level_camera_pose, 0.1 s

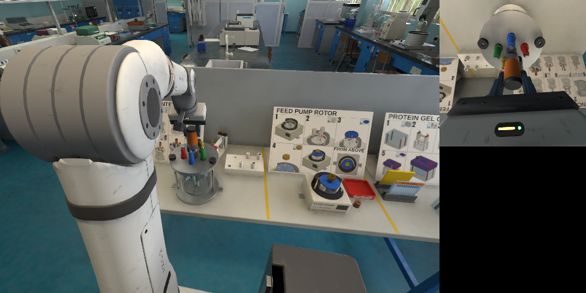R -97 395 600, 2 94 35, -100 0 5, 35. Base. Head -80 37. Camera 1458, 0 60 80, 100 0 0
R476599400502594535400500505035 B500500500 E500500

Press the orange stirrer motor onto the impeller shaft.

R476601400501594535400500505025
